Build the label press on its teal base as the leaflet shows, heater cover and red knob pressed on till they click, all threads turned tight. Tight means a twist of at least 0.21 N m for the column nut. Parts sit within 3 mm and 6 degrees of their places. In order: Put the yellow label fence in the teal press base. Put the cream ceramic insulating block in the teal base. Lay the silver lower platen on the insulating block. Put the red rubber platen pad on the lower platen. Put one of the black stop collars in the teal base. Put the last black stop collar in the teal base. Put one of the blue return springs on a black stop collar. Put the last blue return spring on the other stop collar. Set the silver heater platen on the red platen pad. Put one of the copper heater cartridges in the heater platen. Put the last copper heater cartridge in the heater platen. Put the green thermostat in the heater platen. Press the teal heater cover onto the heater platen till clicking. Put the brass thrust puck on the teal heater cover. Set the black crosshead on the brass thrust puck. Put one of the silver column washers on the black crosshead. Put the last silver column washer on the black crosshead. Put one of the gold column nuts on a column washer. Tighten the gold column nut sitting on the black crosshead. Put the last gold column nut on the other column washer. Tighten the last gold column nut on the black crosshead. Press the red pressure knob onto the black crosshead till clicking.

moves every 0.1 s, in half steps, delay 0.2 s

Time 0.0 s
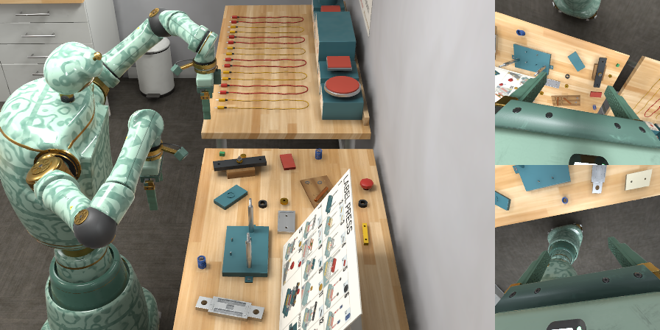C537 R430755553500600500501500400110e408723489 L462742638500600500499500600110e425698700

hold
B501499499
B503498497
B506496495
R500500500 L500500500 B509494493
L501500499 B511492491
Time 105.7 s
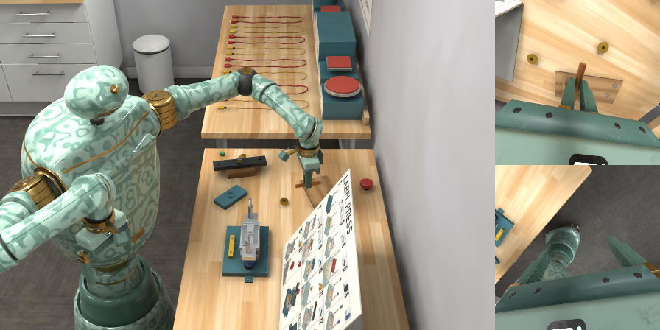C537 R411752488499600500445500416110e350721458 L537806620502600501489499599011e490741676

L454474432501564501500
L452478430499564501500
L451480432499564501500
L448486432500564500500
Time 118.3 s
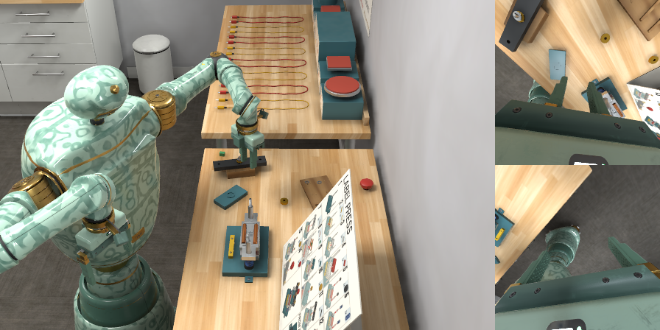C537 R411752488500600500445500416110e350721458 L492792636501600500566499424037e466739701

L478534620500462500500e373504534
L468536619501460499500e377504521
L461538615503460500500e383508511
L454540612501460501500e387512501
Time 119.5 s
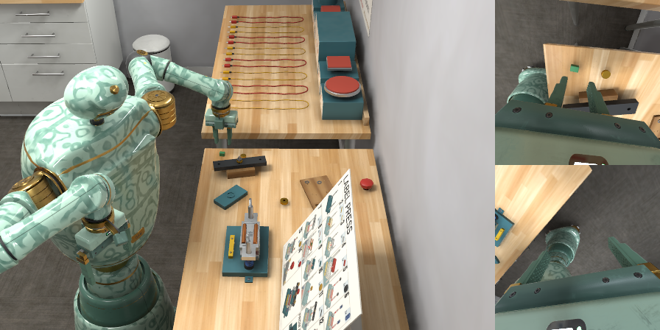C537 R411752488500600500445500416110e350721458 L467819704499600501598501481037e399740709

hold
hold
hold
L500514500e510494504
L500530503501498501500e523490507
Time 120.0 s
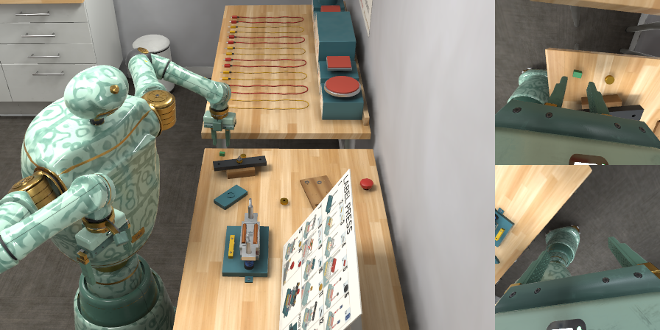C537 R411752488500600500445500416110e350721458 L465821705499600502598501481037e399737709

L501538501e530492508
L501540501e529496507
L499530501e522494506
L499518501e516494503
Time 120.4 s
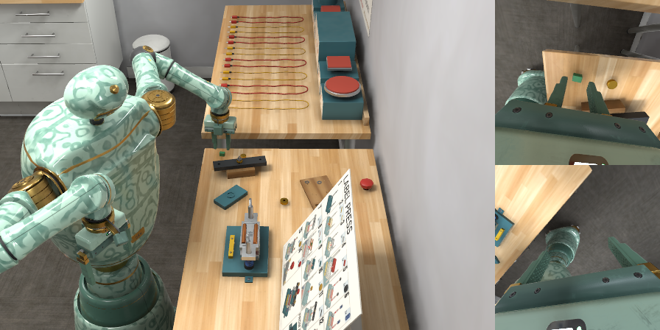C537 R411752488500600500445500416110e350721458 L466827705499600502598502482037e403736711

L499508501e507498501
Le500500500
L500500500501500499462
L499500499
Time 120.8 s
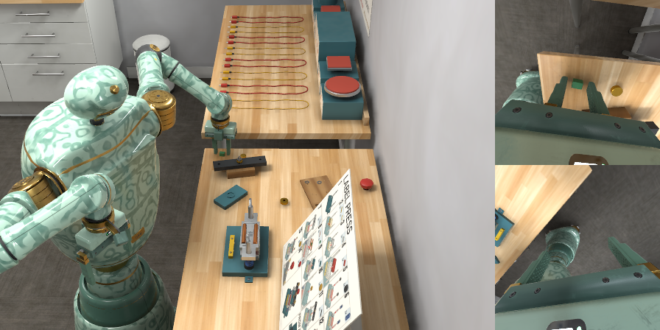C537 R411752488500600500445500416110e350721458 L465832706499600503598502482037e407735711

hold
hold
hold
hold
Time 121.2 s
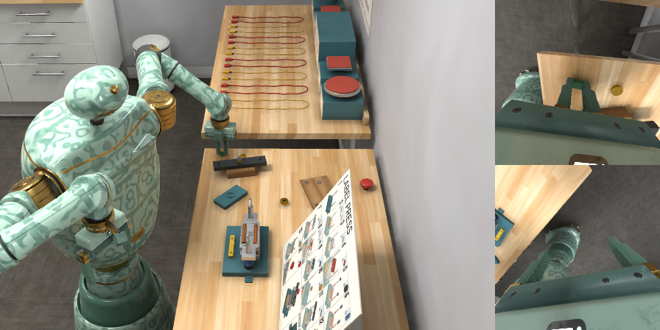C537 R411752488500600500445500416110e350721458 L465832705499600503598501482019e407735711

L500480500e506474500
L503460497e513446498
L513440482e527426494
L526426465e529430491
L539424441e532450494
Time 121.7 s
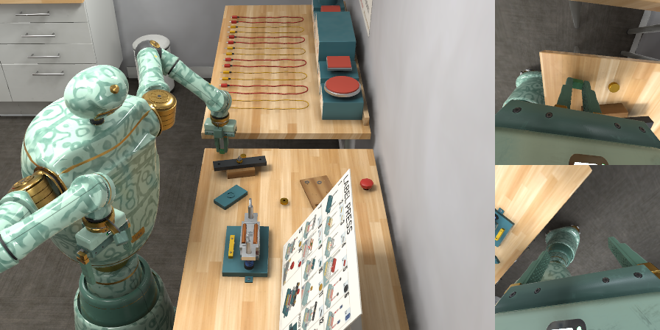C537 R411752488500600500445500416110e350721458 L466828705500600503598501482019e408729711

L547428421497502500500e541466496
L550434408497516500500e552478499
L548440401500534500500e559490500
L545446398501544499500e567498501
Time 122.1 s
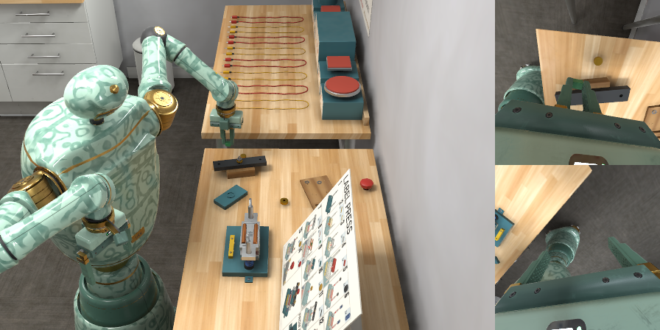C537 R411752488500600500445500416110e350721458 L474812692500600503598501481019e416717710

L541448394499550499500e574506499
L537452393499552499500e583516497
L535454389499552499500e595526493
L532456386499552499500e605534484
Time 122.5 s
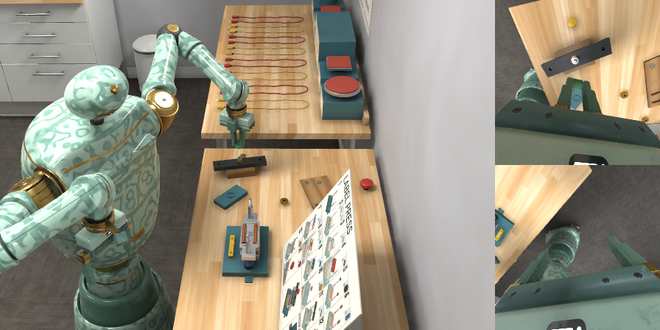C537 R411752488500600500445500416110e350721458 L484799669501600502588500452019e430716709

L528460385500552497500e615554477
L523464381500552497500
L520468378501552499500
L516474377500552500500
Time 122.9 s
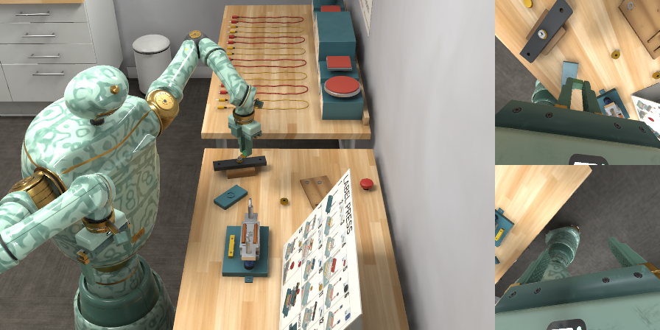C537 R411752488499600500445500416110e350721458 L490790644502600501563500423019e453724706

L513480377499552499500e623608387
L509486376500552497500e605572374
L504492372500550497500e589538368
L500506374500540497500e567520375
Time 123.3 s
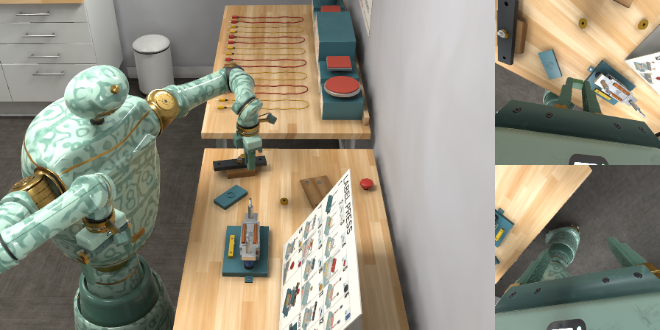C537 R411752488499600500445499416110e350721458 L493785617501600500529499404019e481747687

L495522380498530496500e546524383
L493548394497516497500e525546397
L494570411
L495584439
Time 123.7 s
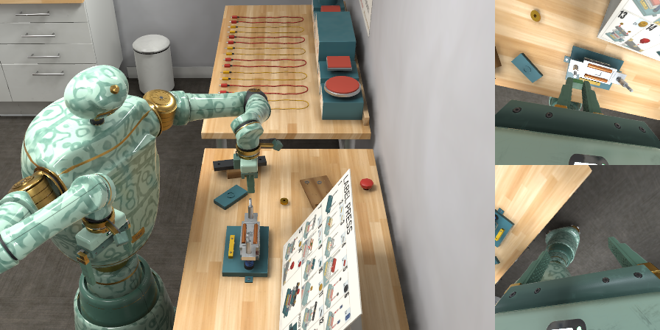C537 R411752488499600500445500416110e350721458 L493787590503600500498500400019e497753659

L495586466
L497566489
L499542499e482542502
L501522501
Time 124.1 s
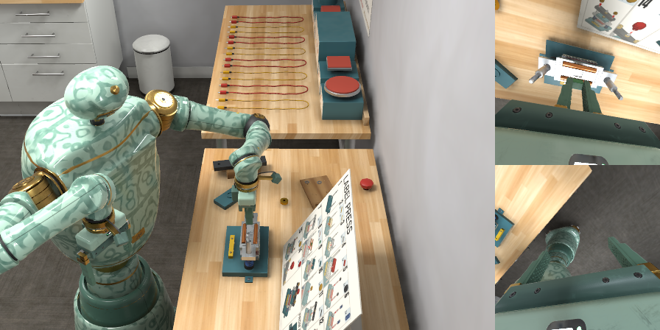C537 R411752487499600500445500416110e350721458 L491804575502600500496500400019e496768646

hold
hold
hold
L499502501502500504500
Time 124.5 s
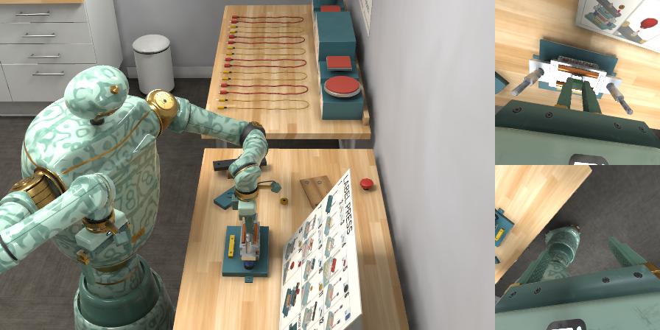C537 R411752488500600500445500416110e350721458 L491810575503600499497499400019e494773646

L500506500502500507500
L500510500502500504500
L500514500
L499516501
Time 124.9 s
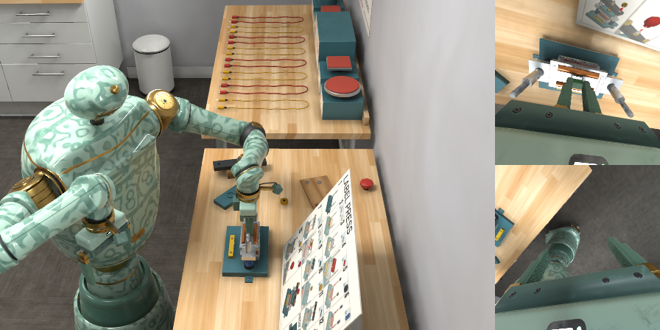C537 R411752488500600500445500416110e350721458 L491811575500600500497500400019e494774646

L499514501
L500506500500500500500
hold
hold
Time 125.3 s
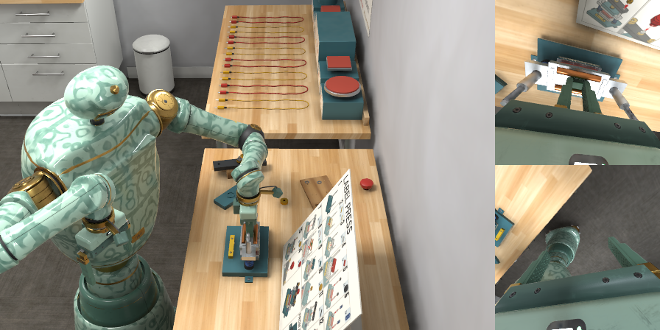C537 R411752488500600500445500416110e350721458 L491814575500600500497500400019e493776646

L499500501500500500519
hold
hold
hold
L500496500
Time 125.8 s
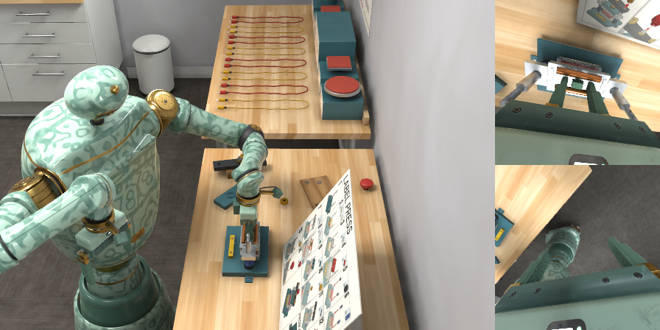C537 R411752488500600500445500416110e350721458 L491815575500600501497501400038e493776646

L494482500
L486468501500498500500
L473460503500482500500
L465458506500464497500
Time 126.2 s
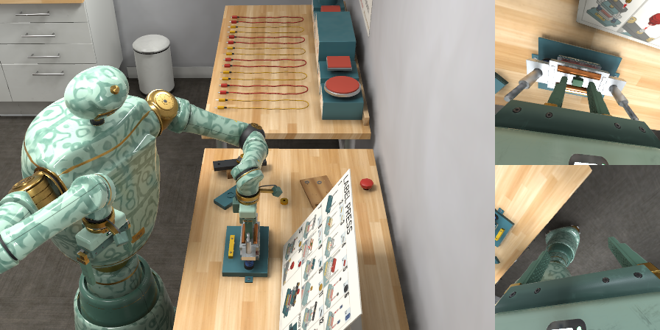C537 R411752488499600500445500416110e350721458 L491812575500600500497500400038e493775646

L467456513500450497500
L473456519500438497536
L479458527501432499500e512446513
L485460532501434499500e508448518
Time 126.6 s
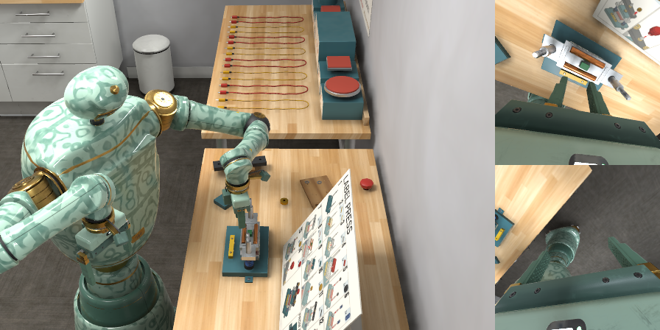C537 R411752488499600500445500416110e350721458 L484802577502600500526500404040e497765646

L491460537503434497500e507444525
L497462543504432498500
L502468545504432498500
L504474549504432498500
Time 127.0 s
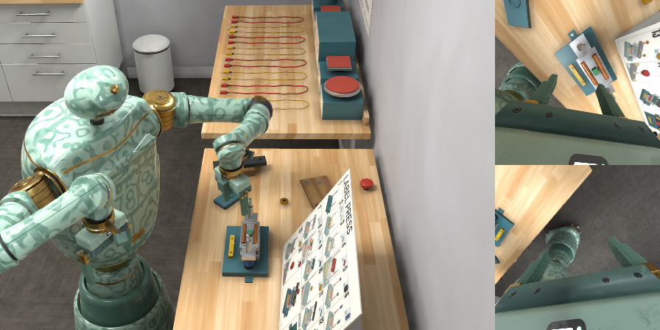C537 R411752488499600500445500416110e350721458 L481794584504600503570499428074e499753650

L507480552503434500500
L509484553503434500500
L509492553506434500500
L509500553506434500500
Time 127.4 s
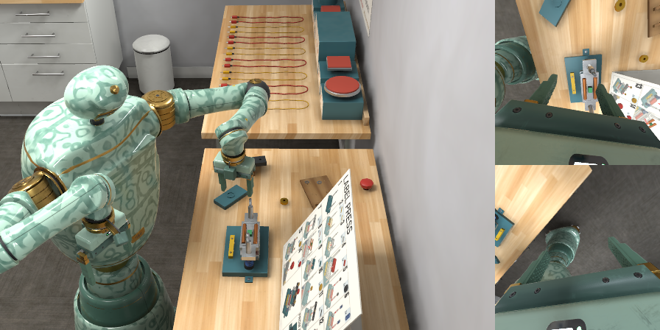C537 R411752488500600500445500416110e350721458 L483788595503600507596499472074e498743660

L507508552504434501500
L504514552504434501500
L500520548504436501500
L496524547504436501500
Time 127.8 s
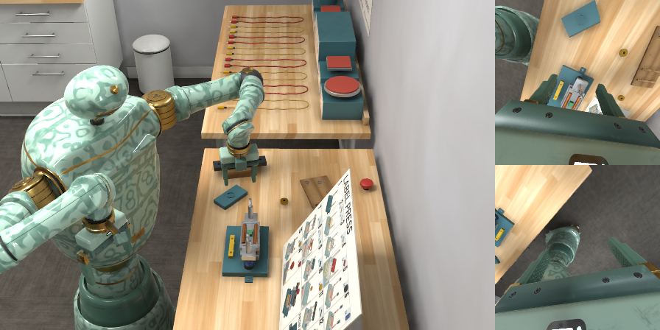C537 R411752488500600500445500416110e350721458 L485789607498599510597500523074e493739672

L494528546503434503500
L490530544503434503500
L488530540503436503500
L487532539502436504500
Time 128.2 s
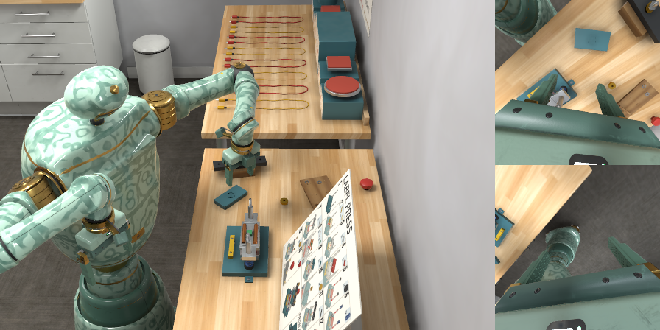C537 R411752488500600500445500416110e350721458 L484795617491599511574499567074e486740683

L485534538502434504500
L485532538502434504500
L484532536500434506500
L482534535500434506500
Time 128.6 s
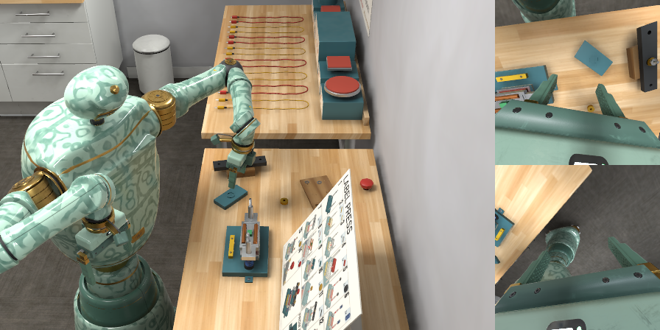C537 R411752488500600500445500416110e350721458 L482803626484599506532499595074e477741693

L483534533499436504500
L483536531499436504500
L482538529499434504500
L484538526497434503500
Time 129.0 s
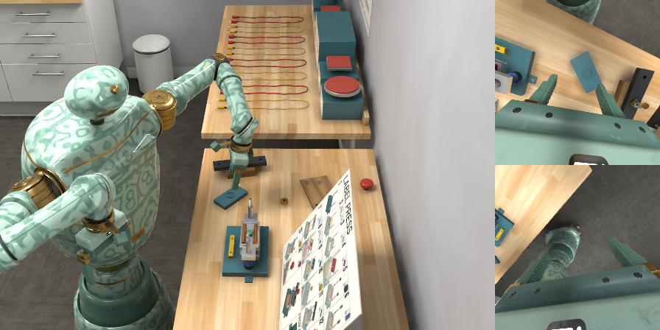C537 R411752488500600500445500416110e350721458 L478810634480598497482499598074e465740701

L490536520497442503500
L492534515497450503500e468498515
L495526509499464501500
L499516504500478500500
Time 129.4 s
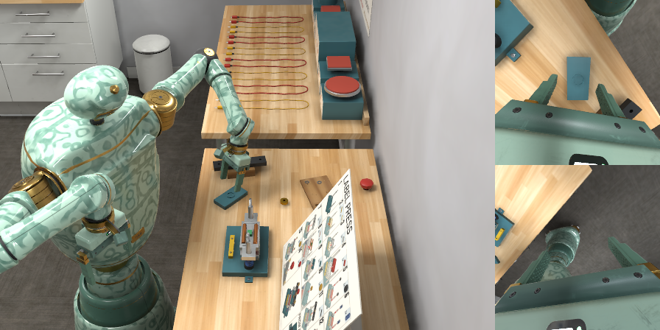C537 R411752488500600500445500416110e350721458 L475819640481597487439499580074e456737706

L500508500500488500500
L500502500
hold
hold
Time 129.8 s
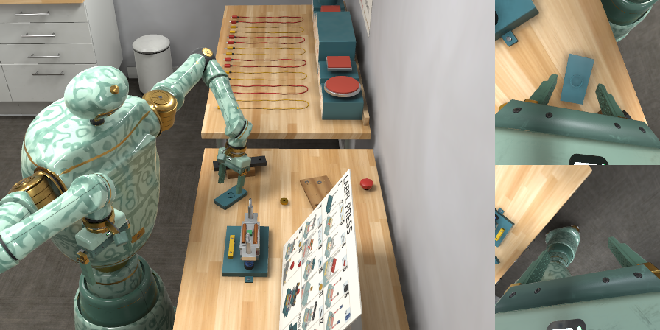C537 R411752488500600500445500416110e350721458 L475823640483597483428499569074e453737708

L499514501499502501500
L499530501
L500540500
L499542501
L499534501
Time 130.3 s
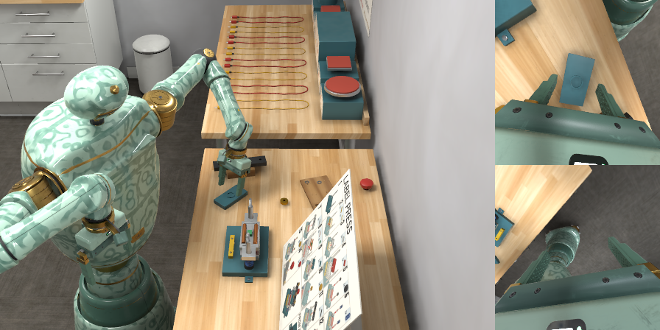C537 R411752488500600500445500416110e350721458 L475826641482597483428499570074e455738707

L500520500500500500500
L499508499
L500502500
hold
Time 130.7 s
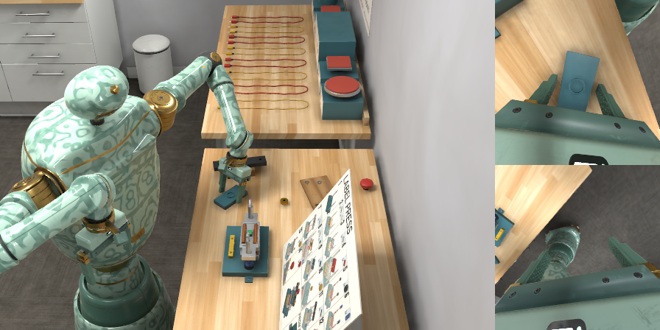C537 R411752488500600500445500416110e350721458 L475833641482597483428499570074e459739705

hold
L500498500500500500460
L500498500500500500460
L500500500500500500460
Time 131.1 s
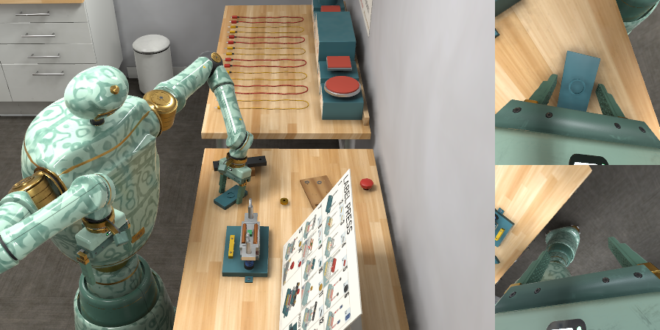C537 R411752488500600500445500416110e350721458 L475834641482597483428499570073e459740705

L499500501500500500490
L499500501500500500490
L500500500500500500490
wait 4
L500480500
L500458500500504500500
L503434494500522500500
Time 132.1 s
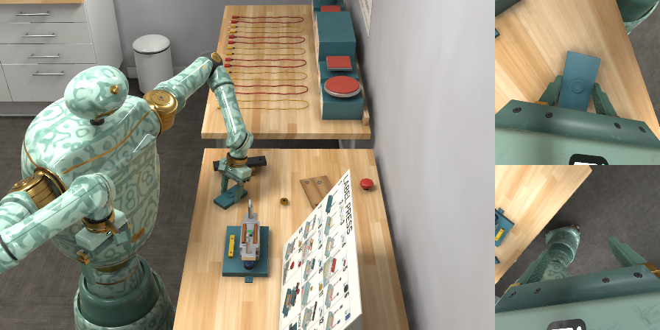C537 R411752488500600500445500416110e350721458 L475834641482597483428499570055e459740705

L509416487500542500500e496500502
L520406475500556500500e522508487
L528402460500566500500e551510476
L530404452500568500500
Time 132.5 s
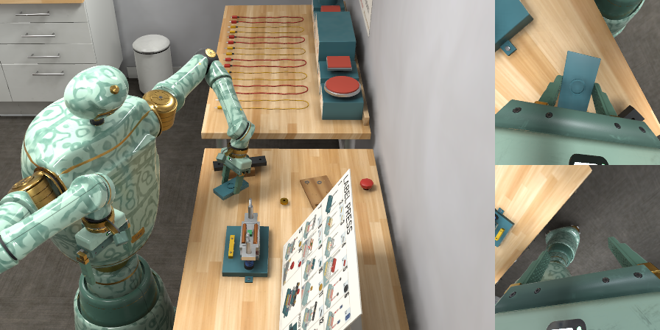C537 R411752488500600500445500416110e350721458 L476820639480597486441499580055e456738706

L530406446500568500500
L528408439500570500500
L526410432500570500500
L524416425501568499500
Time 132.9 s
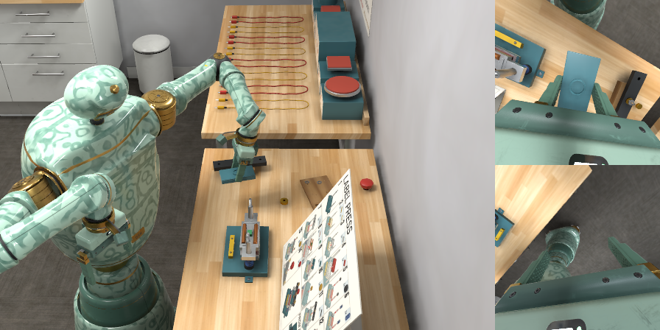C537 R411752488499600500445500416110e350721458 L482799629476597497486500599055e469740699

L521422420501568499500e585472393
L519430410501570499500e576458383
L516442404501568499500e560448382
L511468397500566500500e546450377
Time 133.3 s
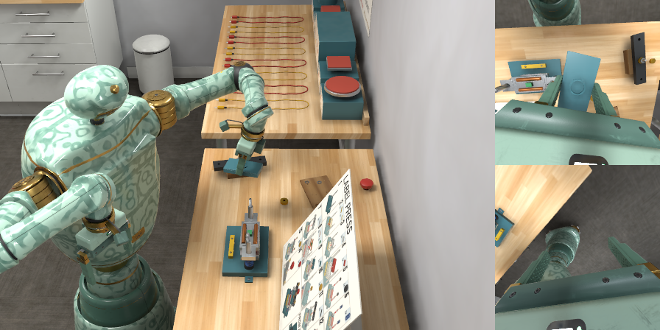C537 R411752488499600500445499416110e350721458 L488780612478597509538500592055e489737679

L510496393499568499500e534466375
L507536405499568499500
L504572423499568499500
L504598447497568497500
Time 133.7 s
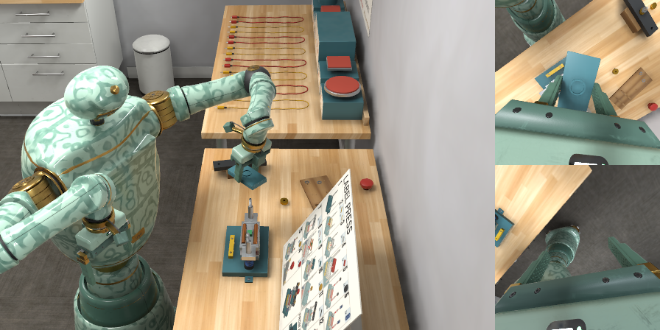C537 R411752488499600500445499416110e350721458 L490773590485597520579499561055e499728652

L505608467497566497500
L502604483499554499500e496602480
L500592492499538499500e490594493
L500570497499520499500
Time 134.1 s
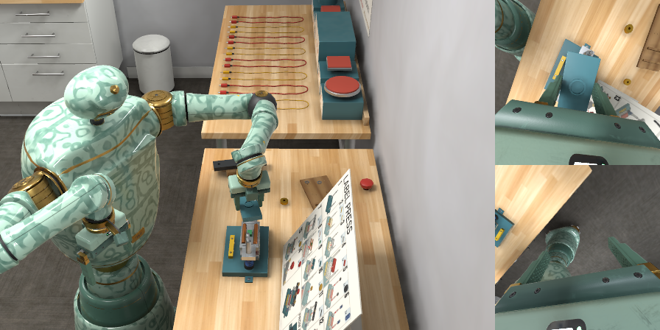C537 R411752488499600500445500416110e350721458 L491793577497597524599499514055e502742636

L499548501
L499524501
hold
hold
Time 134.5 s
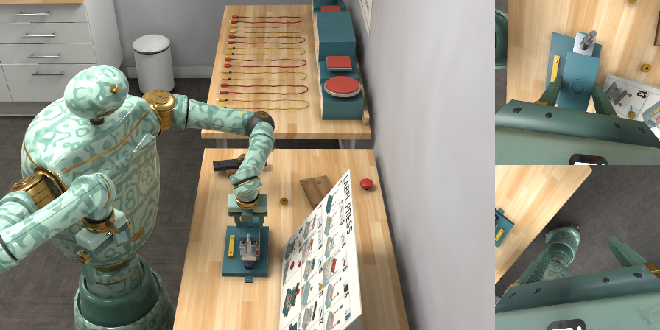C537 R411752488500600500445500416110e350721458 L491808576502597524600499496055e500757635

hold
L499502501503500500500
L499506501506500500500
L500510500
L500512500
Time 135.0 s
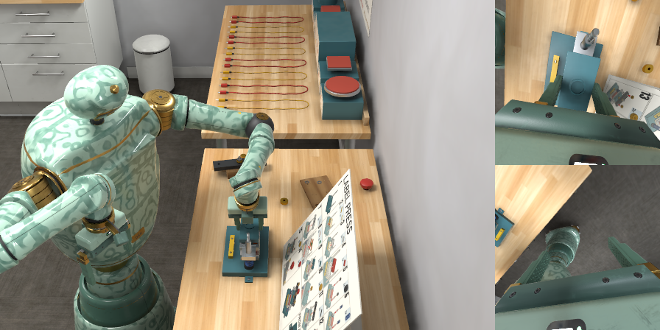C537 R411752488500600500445500416110e350721458 L491810576502597525600499496055e500758635

L499512501
L499512501
L499514501
L500516503
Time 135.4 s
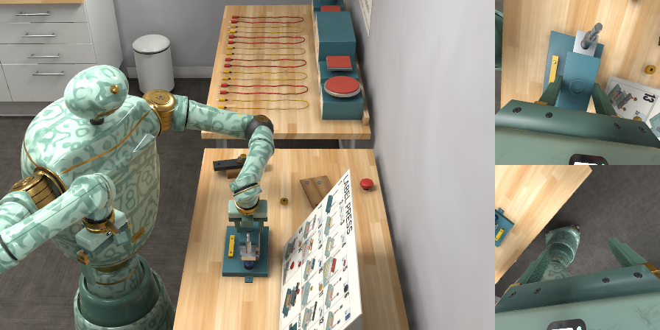C537 R411752488499600500445500416110e350721458 L491812576502596526600499496055e500759634

L499520504
L499526504
hold
L499522504
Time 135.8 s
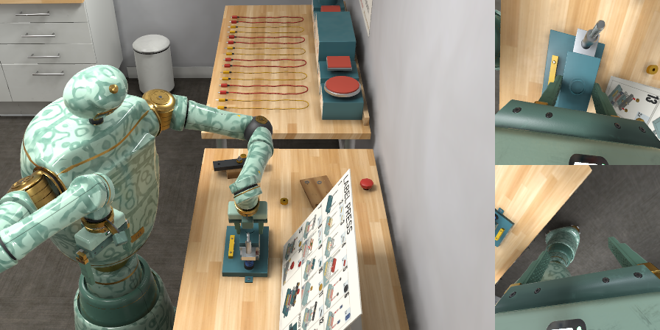C537 R411752488500600500445500416110e350721458 L491814576502597526600499496055e499761634

L500510503
L499498501
L499490501
L499482499
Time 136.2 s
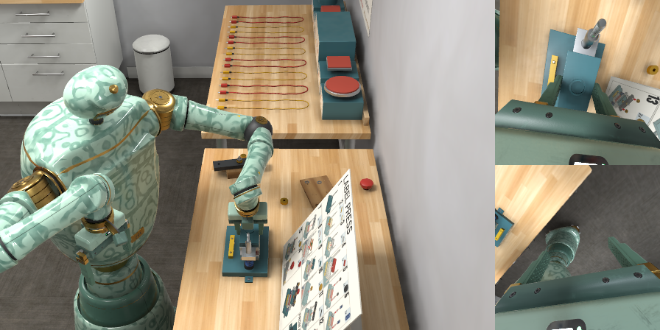C537 R411752488500600500445500416110e350721458 L491814576502596526600499496055e499761634

L499482499
hold
hold
hold
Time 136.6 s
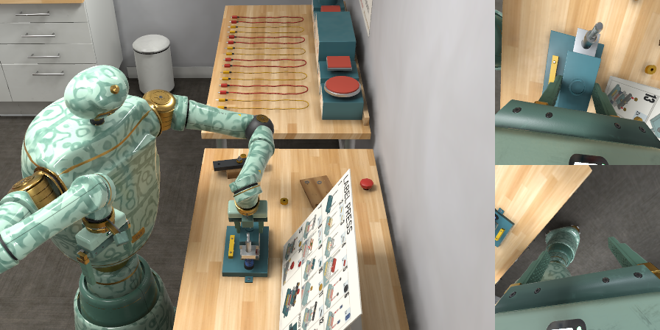C537 R411752488500600500445500416110e350721458 L491812576502596526600499496055e500759634

hold
L497502500e497512500
L499508501e497516500
hold
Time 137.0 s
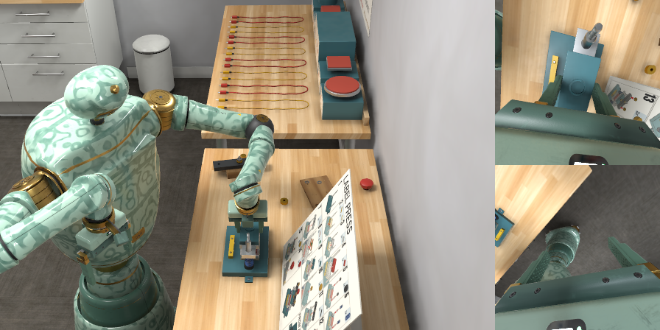C537 R411752488499600500445500416110e350721458 L491812576502596526600499496055e500759634

L500500500500500500519
hold
hold
L499500501
